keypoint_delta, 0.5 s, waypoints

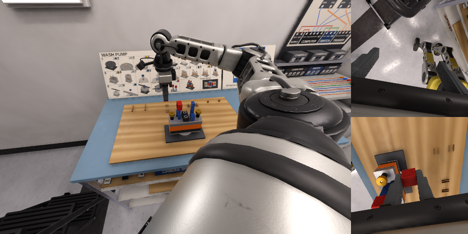R -45 303 443, 0 100 1, -17 -1 98, 26. L -423 117 -207, 0 100 0, 63 0 77, 110. Base. Head -51 45. Camera 505, 0 70 71, 100 0 0

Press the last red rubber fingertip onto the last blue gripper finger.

R610454453498500507504501488 L500500500500500500500500500 B500500500
